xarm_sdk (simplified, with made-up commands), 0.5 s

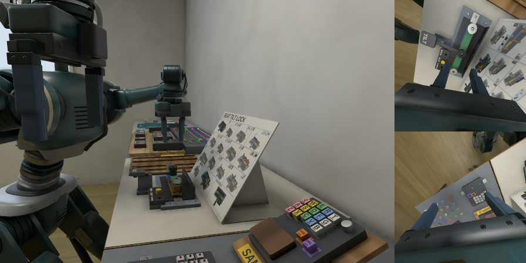R 334 -448 298, 0 0 -100, 0 100 0, 110. L 364 66 189, 1 -1 -100, 89 46 0, 46. Base. Camera 518 -736 332, -9 99 -15, 100 9 1
right.set_servo_cartesian([334.1, -447.6, 297.5, 179.9, 0.0, -180.0])
right.set_gripper_position(850)
left.set_servo_cartesian([364.0, 65.8, 189.1, 179.9, 0.7, 117.7])
left.set_gripper_position(353)
base.move(0.0, 0.0, 0.0)

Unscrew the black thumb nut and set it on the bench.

right.set_servo_cartesian([334.2, -447.7, 297.5, 180.0, 0.0, -180.0])
left.set_servo_cartesian([358.1, 76.0, 104.5, 180.0, 0.5, 94.0])
